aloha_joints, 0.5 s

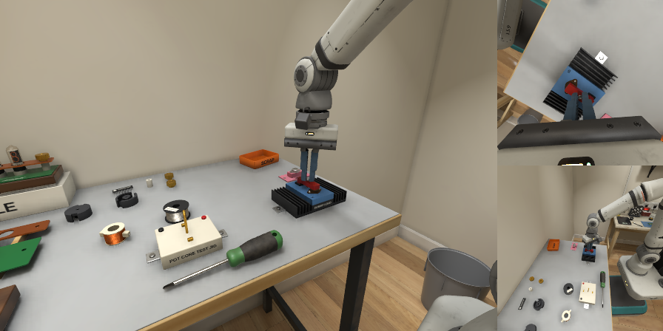R joints 12 6 122 1 52 -133, 449 -80 886, 1 1 -100, 86 51 1, 7. Torso joints 341. Base. Camera 128 344 1107, 74 -57 -35, -62 -78 -3
[0.208, 0.105, 2.123, 0.010, 0.909, -2.325, 0.07, 0.341, 0.000, 0.000, 0.000]

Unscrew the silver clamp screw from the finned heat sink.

[0.208, 0.105, 2.123, 0.004, 0.906, -2.922, 0.20, 0.341, 0.000, 0.000, 0.000]
